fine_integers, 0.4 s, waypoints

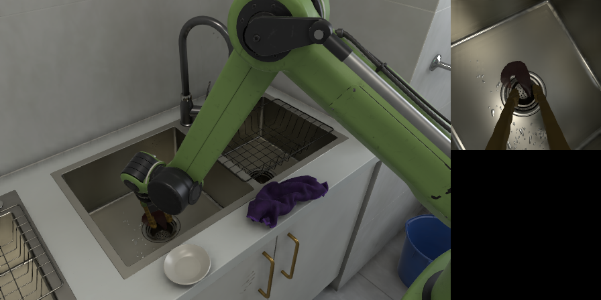R 767 225 30, 17 -20 -96, -32 -94 14, 31. Camera 91 552 865, 60 -51 -62, -64 -77 1
76672,22452,2979,29152,-4668,2989,3064

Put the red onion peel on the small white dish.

76437,21990,251,29338,-3596,2956,3064
